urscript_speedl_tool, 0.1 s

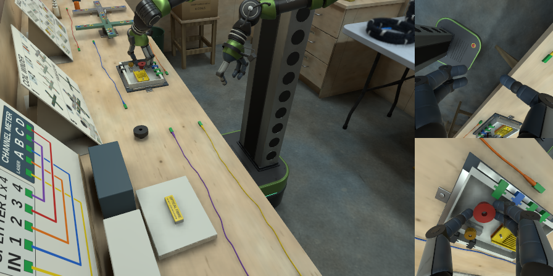R -256 628 1245, 5 100 -2, 87 -6 -48, 35, tips 0 -28 145, 12 24 147, -12 24 147. L 104 564 1011, 0 100 0, -66 0 -75, 52, tips 0 35 132, 12 -34 133, -12 -34 133. Base. Camera 657, 2 64 77, 100 -4 0

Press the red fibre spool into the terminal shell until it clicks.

speedl(in_tool([0.000, 0.002, -0.015, 0.00, 0.00, 0.00]), a=5) # right
rq_move(168) # right
set_thumb([0.000, 0.028, 0.000]) # right
set_index([0.000, 0.000, 0.000]) # right
set_middle([0.000, 0.000, 0.000]) # right
speedl(in_tool([0.000, 0.000, 0.000, 0.00, 0.00, 0.00]), a=5) # left
rq_move(150) # left
set_thumb([0.000, 0.000, 0.000]) # left
set_index([0.000, 0.000, 0.000]) # left
set_middle([0.000, 0.000, 0.000]) # left
set_base([0.000, 0.000, 0.00])
